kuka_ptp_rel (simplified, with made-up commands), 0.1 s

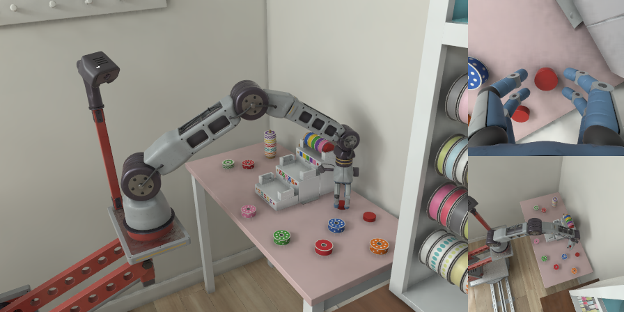R joints 16 54 69 0 56 -65, 973 -195 32, 0 0 -100, 65 76 0, 57, tips 19 -37 147, 18 36 147, -18 36 147, -18 -37 147. Torso joints 366. Base. Camera 84 -1174 856, 38 81 -44, 89 -45 -6

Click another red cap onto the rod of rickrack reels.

PTP_REL {A1 0.00, A2 0.30, A3 0.03, A4 0.00, A5 -0.33, A6 0.00}
GRIP(38.2)
SET_thumb({thumb_x 0.0, thumb_y 3.5, thumb_z 0.0})
SET_index({index_x 0.0, index_y -3.2, index_z 0.0})
SET_middle({middle_x 0.0, middle_y -3.2, middle_z 0.0})
SET_ring({ring_x 0.0, ring_y 3.2, ring_z 0.0})
